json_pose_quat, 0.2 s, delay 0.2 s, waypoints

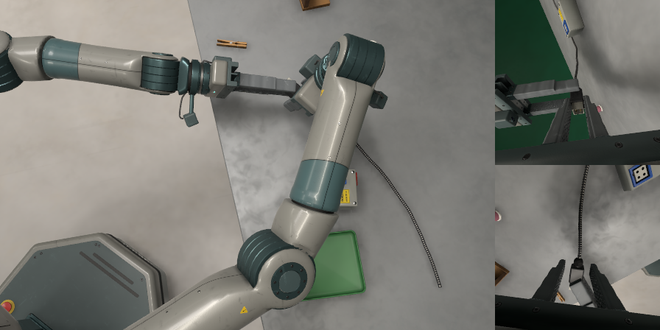R 795 -262 103, 5 30 -95, -100 6 -4, 50. L 791 -234 108, 55 -80 -24, 5 31 -95, 25. Camera 423 -393 955, 21 15 -97, 57 -82 0
{"right": {"position": [0.795, -0.262, 0.103], "rotation": [0.125, -0.679, 0.718, 0.093], "gripper": 0.050}, "left": {"position": [0.791, -0.234, 0.108], "rotation": [0.247, -0.150, 0.772, -0.566], "gripper": 0.025}}

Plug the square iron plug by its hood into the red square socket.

{"right": {"position": [0.795, -0.262, 0.102], "rotation": [0.121, -0.678, 0.719, 0.093]}, "left": {"rotation": [0.244, -0.154, 0.772, -0.566], "gripper": 0.015}}
